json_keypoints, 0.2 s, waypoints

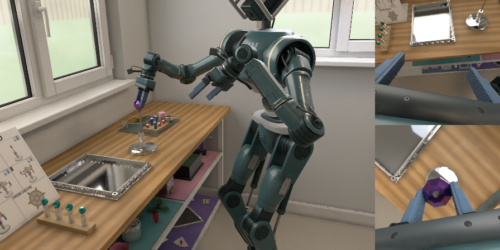R 533 -239 232, 37 10 -92, 24 -97 -1, 44. L 388 194 356, 59 -43 -68, -76 -60 -27, 110. Base. Camera 792 1293 660, -29 -90 -33, -95 31 -3
{"right": {"points": [488.9, -250.9, 342.8, 525.5, -208.3, 232.1, 541.0, -269.9, 231.8]}, "left": {"points": [317.3, 246.0, 437.6, 338.7, 155.1, 338.1, 436.9, 232.7, 373.3]}, "base": [0.0, 0.0, 0.000]}

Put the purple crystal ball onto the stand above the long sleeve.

{"right": {"points": [489.4, -250.1, 336.2, 527.3, -212.3, 225.5, 540.4, -264.3, 225.2]}, "left": {"points": [317.2, 246.0, 437.7, 338.7, 155.1, 338.2, 436.9, 232.7, 373.4]}}
